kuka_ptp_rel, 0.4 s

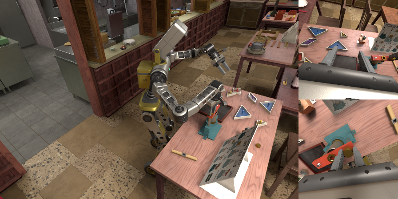R joints 78 59 -67 109 -92 104 91, 419 -271 220, 0 0 -100, -67 -74 0, 27. L joints 82 32 -57 108 -118 78 35, 527 38 369, 63 -44 -64, -57 -82 1, 60. Torso joints 435. Base. Camera 223 -1200 1009, -18 78 -60, 98 19 -6

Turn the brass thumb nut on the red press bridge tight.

R: PTP_REL {A1 -0.74, A2 -0.47, A3 1.04, A4 -0.10, A5 -0.37, A6 0.71, A7 47.76}
R: GRIP(0.0)
L: PTP_REL {A1 0.05, A2 0.00, A3 0.04, A4 -0.07, A5 0.08, A6 0.02, A7 -0.06}
